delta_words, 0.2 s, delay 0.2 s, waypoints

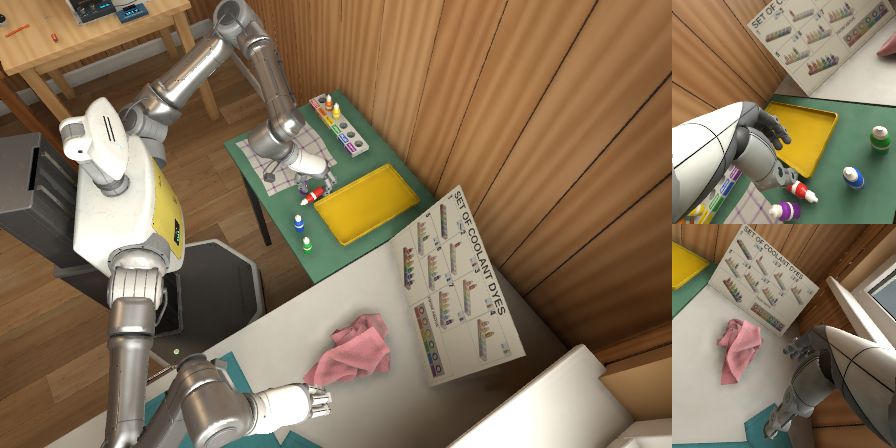R -88 921 89, 0 100 0, 98 0 22, 104, tips 9 -10 133, 25 112 135, 7 113 135, -11 113 131. L -62 1030 665, 0 100 1, -100 0 0, 38, tips 14 -23 134, 26 -78 136, 6 -78 135, -11 -44 71. Base. Camera 1154, 0 88 47, 100 0 0

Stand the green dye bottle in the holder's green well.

R right 0 tipaway 0 L left 17 down 2 near 100 cw 2 close 1t500500500i500500500m500500500r500500499 B500500501
